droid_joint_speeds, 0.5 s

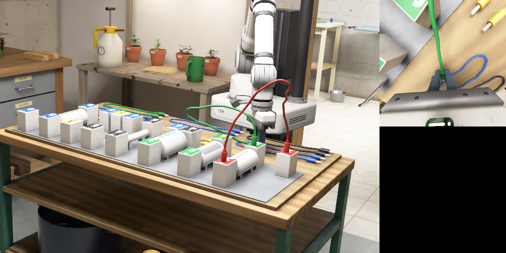R joints -39 39 100 2 42 -111, 483 355 895, -2 2 -100, -51 -86 0, 13. Torso joints 512. Base. Camera 1876 1263 1424, -73 -63 -28, -66 75 6

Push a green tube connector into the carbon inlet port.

[0.01, -0.30, 0.19, -0.25, -0.19, -0.07, 1.00, 0.000, 0.000, 0.000, 0.000]
